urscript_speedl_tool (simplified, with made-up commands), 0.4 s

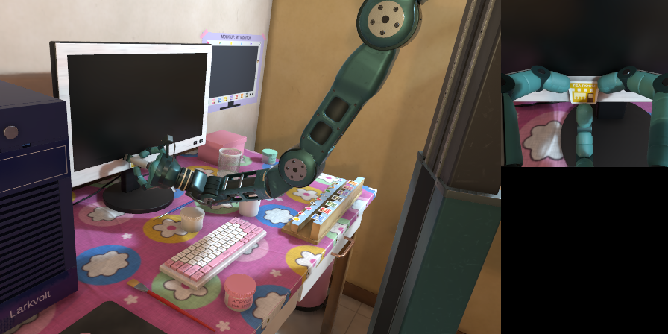R -278 399 987, -85 0 53, 46 50 73, 33, tips 0 -26 137, 21 12 137, -21 12 137. Base. Camera 548, 4 36 93, 99 -11 0

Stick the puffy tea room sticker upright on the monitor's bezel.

speedl(in_tool([-0.001, 0.000, 0.008, 0.00, 0.00, 0.00]), a=5)
rq_move(224)
set_thumb([0.000, 0.000, 0.000])
set_index([0.000, 0.000, 0.000])
set_middle([0.000, 0.000, -0.003])
set_base([0.000, 0.000, 0.000])
